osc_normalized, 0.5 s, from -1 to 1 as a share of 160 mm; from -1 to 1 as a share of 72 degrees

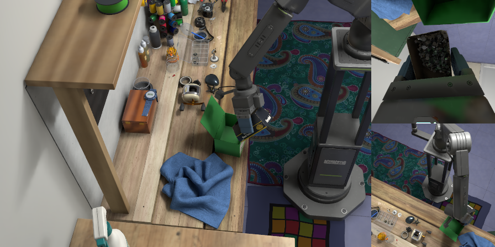R 345 305 139, -23 49 -84, -32 -85 -41, 72. Camera 330 1163 1254, 15 -60 -79, -99 -14 -9

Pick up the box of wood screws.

[0.058, 0.023, -0.007, 0.087, 0.096, -0.113, -0.41]
